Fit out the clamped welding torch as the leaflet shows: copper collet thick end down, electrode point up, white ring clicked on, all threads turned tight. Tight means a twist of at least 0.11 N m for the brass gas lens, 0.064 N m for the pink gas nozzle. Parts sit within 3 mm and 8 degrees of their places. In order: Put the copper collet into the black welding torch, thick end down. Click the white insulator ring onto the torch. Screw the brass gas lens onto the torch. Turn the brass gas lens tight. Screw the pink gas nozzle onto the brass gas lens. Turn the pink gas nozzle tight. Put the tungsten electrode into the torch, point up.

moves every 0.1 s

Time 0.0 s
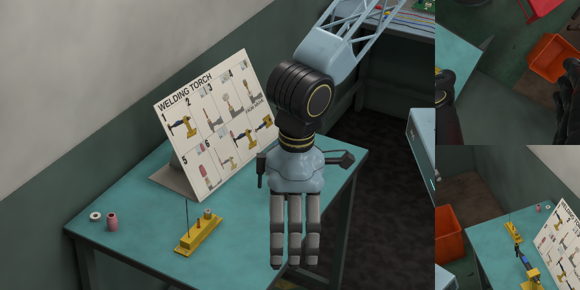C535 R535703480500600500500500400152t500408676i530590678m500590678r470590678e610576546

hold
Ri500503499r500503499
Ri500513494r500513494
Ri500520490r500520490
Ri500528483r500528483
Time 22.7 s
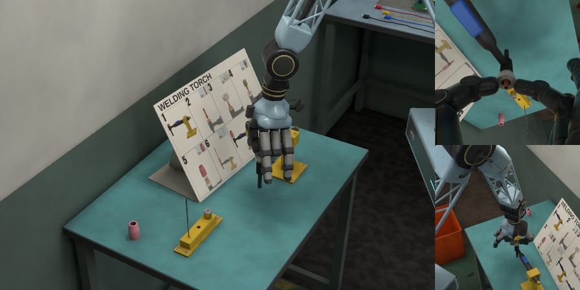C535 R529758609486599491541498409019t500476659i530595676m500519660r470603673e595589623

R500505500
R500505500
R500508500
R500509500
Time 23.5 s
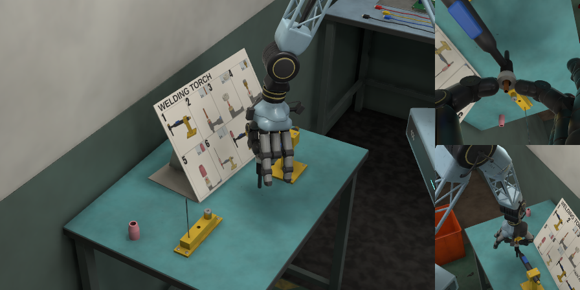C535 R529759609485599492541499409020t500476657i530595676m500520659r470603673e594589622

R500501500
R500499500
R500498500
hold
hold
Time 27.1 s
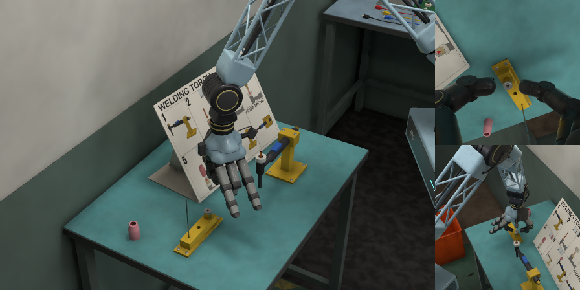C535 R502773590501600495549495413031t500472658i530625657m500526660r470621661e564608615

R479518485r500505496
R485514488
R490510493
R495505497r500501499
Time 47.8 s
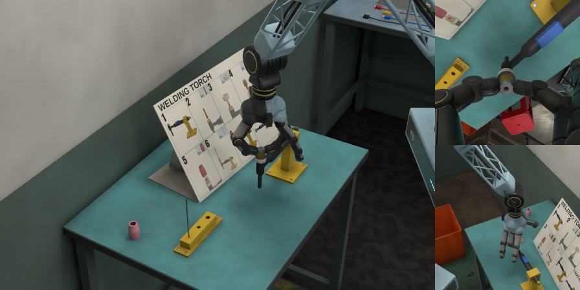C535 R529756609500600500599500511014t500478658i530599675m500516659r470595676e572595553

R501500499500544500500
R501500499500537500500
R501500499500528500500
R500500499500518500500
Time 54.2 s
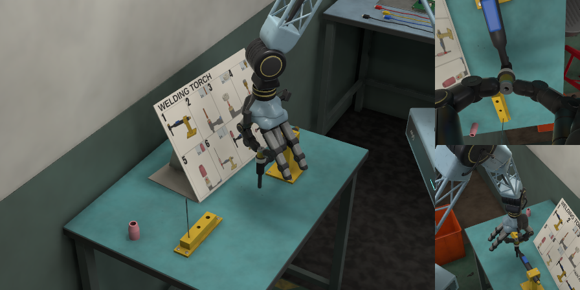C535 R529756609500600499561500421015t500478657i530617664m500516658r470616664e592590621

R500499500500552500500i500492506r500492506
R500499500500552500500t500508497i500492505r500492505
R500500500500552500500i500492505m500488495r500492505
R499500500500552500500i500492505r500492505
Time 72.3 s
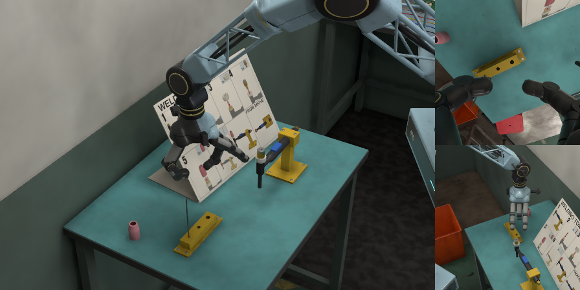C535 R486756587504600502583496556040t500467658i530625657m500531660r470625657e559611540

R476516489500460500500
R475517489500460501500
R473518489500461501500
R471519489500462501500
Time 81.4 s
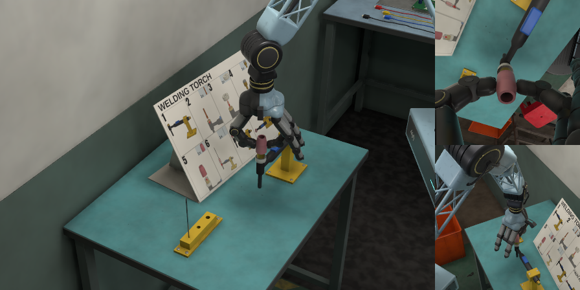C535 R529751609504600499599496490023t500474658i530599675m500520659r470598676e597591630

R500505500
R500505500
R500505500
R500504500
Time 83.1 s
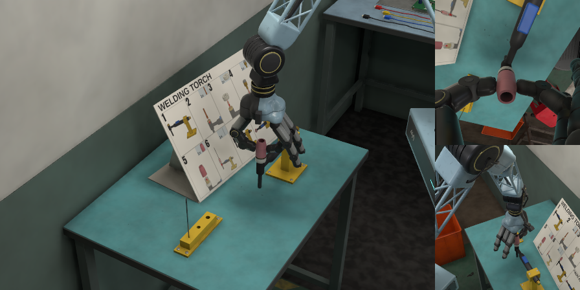C535 R529754609501600500597499475023t500474658i530599675m500521659r470598676e595591627

R501499500500520502500
R500499500501532501500
R500500499500544500500
R500500499500551500500
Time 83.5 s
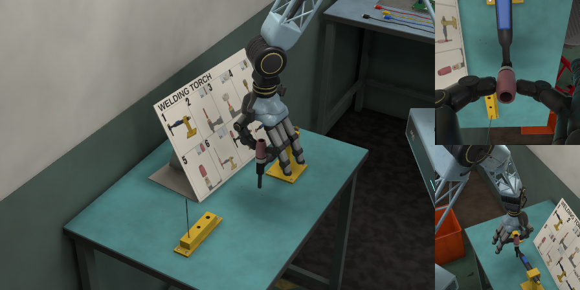C535 R529754609500600500575500434023t500474658i530599675m500520659r470598676e593588620

R500499500500553500500
R499499500500553500500
R499499500500552500500
R500499500500552500500
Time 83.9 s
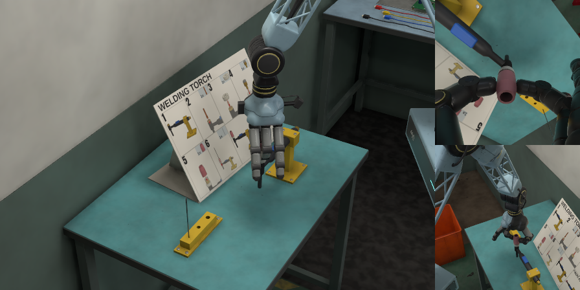C535 R529754609499600500504500400023t500474658i530599675m500520659r470598676e591586610

R500500500500553500500
R500499501500553500500
R500499501500553499500
R500500501500552499500t500506496m500492497r500501499
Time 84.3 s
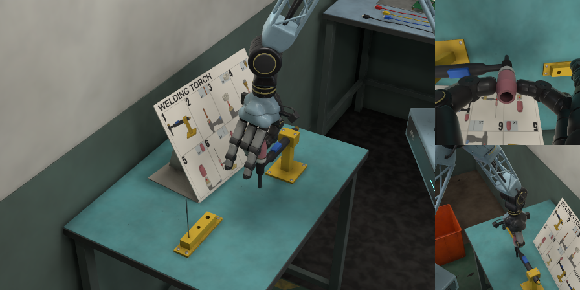C535 R529754609500600500431500428023t500474658i530599675m500521659r470598676e588585600

R500500501500552500500
R500499501500553500500
R501499500500553500500t500506497m500491497r500498500
R501500501500553500500
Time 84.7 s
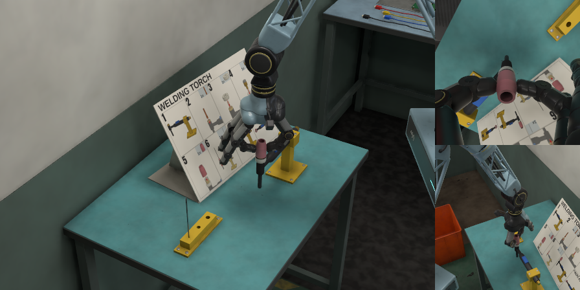C535 R529754609500600500400500490023t500474658i530599675m500521660r470598675e585585591

R501499501500552500500r500497501
R501500500499552500500
R501500500499553500500
R501499500500553499500
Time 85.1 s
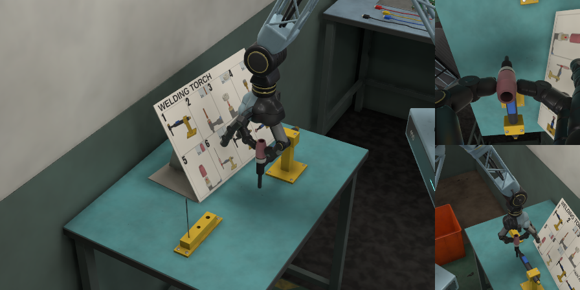C535 R529754609499600499431500572023t500474658i530599675m500521660r470595676e583585583

R501500500500552499500
R501500500500552500500
R502500500500553500500
R501500500500553500500
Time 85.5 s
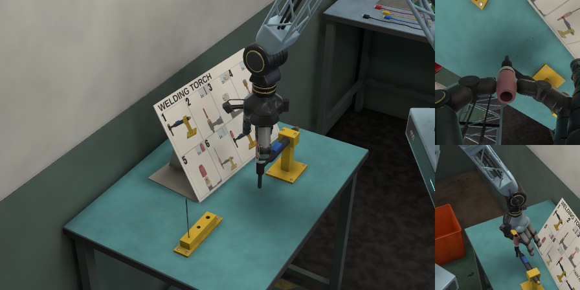C535 R529754610500600500494500600023t500474658i530599675m500521660r470595676e579587573

R501500500500552500500
R501500500500552500500
R501500499500551500500
R501500499500550500500
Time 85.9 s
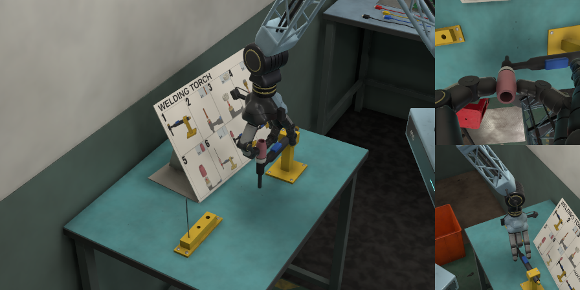C535 R529754609500600500574500567023t500474658i530599675m500520660r470595676e576590562

R501500499499550500500
R500500499500549500500e492512472
R500500499500548500500
R500500499500545500500
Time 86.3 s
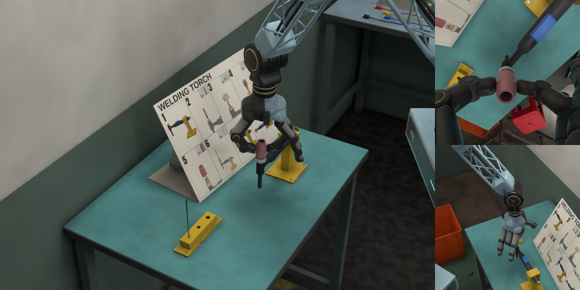C535 R529754609500600500600500499023t500474658i530599675m500520660r470595676e573595551

R500500500500540500500
R500500500500531500500
R500500499500521500500
R500500500500511500500
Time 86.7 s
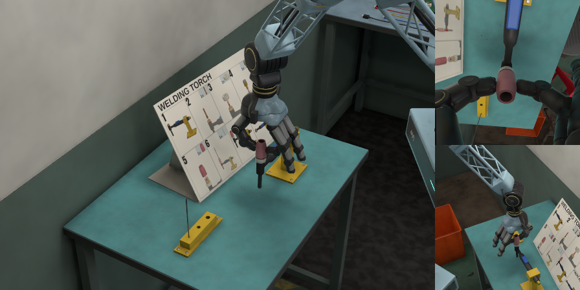C535 R529754609500600500588500452023t500474658i530599675m500520660r470595676e570599544

R500500500500504500500
hold
hold
Rt500503498m500496498
R501500500501499500500t500500501m500499500
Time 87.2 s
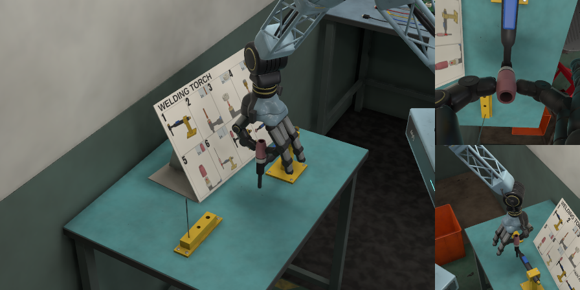C535 R529754609500600499586500449023t500474658i530599675m500520660r470595676e570599543

R501500500501497500500t500499500m500501500
R500500500500495500500
R500500500500492500500t500499499m500501500
R500500500500486500500m500501500
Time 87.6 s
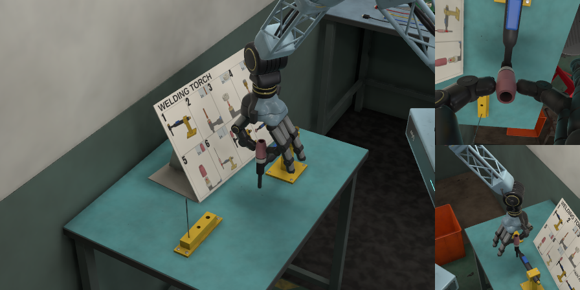C535 R529754609500600500590500456026t500472658i530599675m500522660r470595676e571599544

R501500501500476500500t500495500i500502499m500505500r500502499
R501500501500467500500t500495500i500513492m500506500r500515492
R500500501500459500500i500519488r500517491
R500499501500453500500t500499500i500518488r500516490
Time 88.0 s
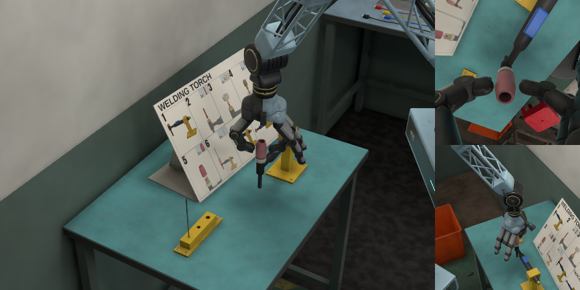C535 R530754609500600500600500502036t500468658i530610669m500527660r470606670e573595551

R499499501500451501500t500502500i500511491r500515489
R500500501500451501500i500507493r500513490
R500500500500450500500r500509493
R499499500500449500500i500507494r500505496
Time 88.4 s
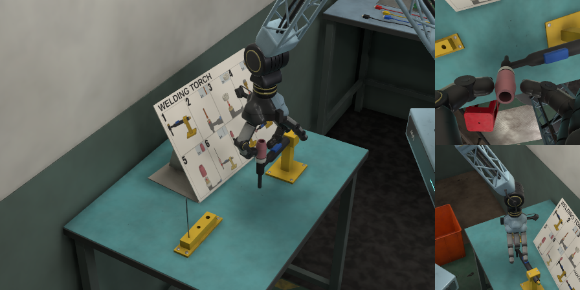C535 R529754609500600500572500570035t500469658i530618663m500528660r470622659e576590563

R500499500500449500500r500503498
R500499501500449500500
R500500500500448500500i500504496
R499500500500448500500
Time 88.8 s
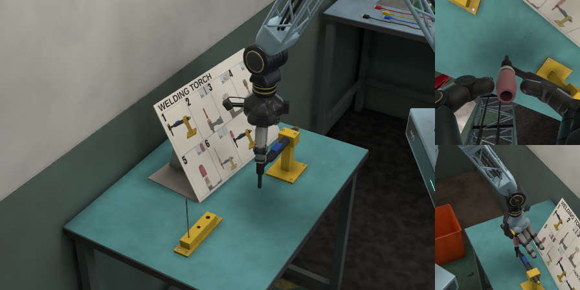C535 R529754610500600500501500600035t500470658i530623659m500528660r470625657e580587573

R499500500500449500500
R500500500500449500500i500504496
R500500500500448500500i500503497
R500499500500448500500
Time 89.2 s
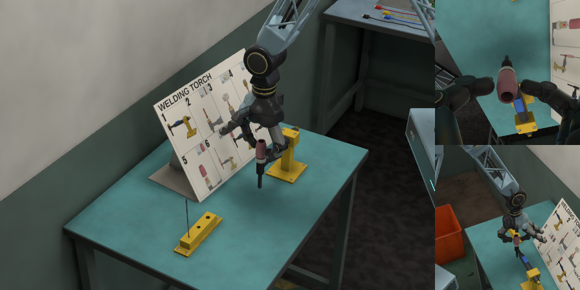C535 R529754609500600501429499571035t500470658i530621660m500528660r470625657e582586582

R500499500500449500500
R500500499500449500500i500503497
R500500499500449499500
R500500500500449499500
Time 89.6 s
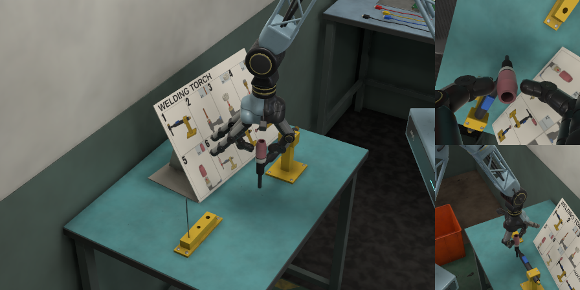C535 R529754609500600501400500500035t500470658i530619662m500528660r470625657e585585591

R500500500500449500500i500503497
R501500500500448500500
R501500500500448500500i500503497
R501500499500449500500i500506494
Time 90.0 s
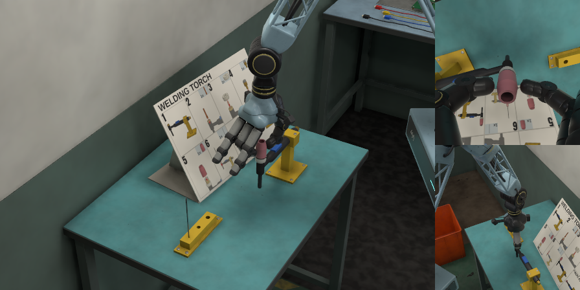C535 R529754609500600501430500429035t500470658i530618663m500528660r470625657e588585600

R500500500500449500500i500507494
R500500500500449500500
R500500500500449499500i500503497
R501500500500448499500i500503497
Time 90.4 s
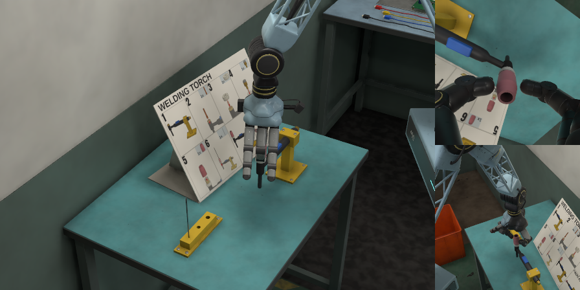C535 R529754609500600501501501400035t500470658i530623659m500528660r470625657e590586609

R501500500500448500500
R501500501500449500500i500505496
R500500501500449500500
R500501500500449500500e505506521
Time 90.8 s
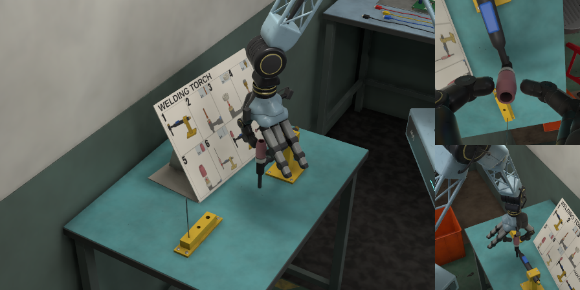C535 R529754609500600501572501430035t500470658i530624658m500528660r470625657e593589620

R500501500500454500500i500501499
R500500500500462500500
R501500501500473500500
R501500501500482500500
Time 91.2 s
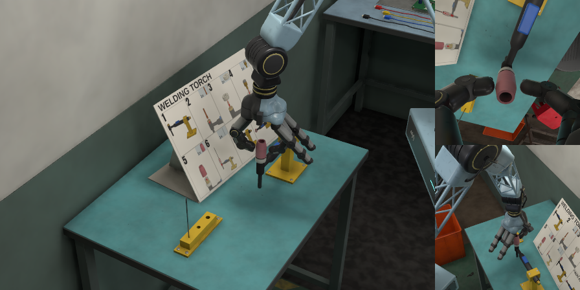C535 R530754609500600501598500482035t500470658i530625657m500528660r470625657e595591627

R500500500500491500500
hold
R500500500500500500500
hold
Rt500501500m500499500
